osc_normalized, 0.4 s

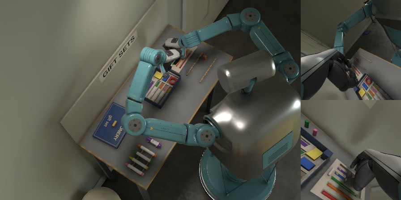R 607 32 67, 0 2 -100, 95 32 0, 5, tips 18 33 106, 18 62 108, 7 43 74. L 453 145 270, 0 1 -100, -13 99 1, 8, tips 18 -31 107, 18 -63 108, 7 -44 74. Base. Camera -231 645 1799, 36 -19 -91, -59 -80 -7

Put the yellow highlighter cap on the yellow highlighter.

[0.002, 0.000, 0.004, 0.000, 0.000, 0.000, 0.90, 0.000, 0.000, 0.000, 0.000, 0.000, 0.000, 0.000, 0.000, 0.000, 0.000, 0.000, 0.000, 0.000, 0.000, 0.000, 0.69, 0.000, 0.042, 0.056, -0.006, -0.062, 0.068, -0.006, -0.006, 0.078, 0.000, 0.000, 0.000]
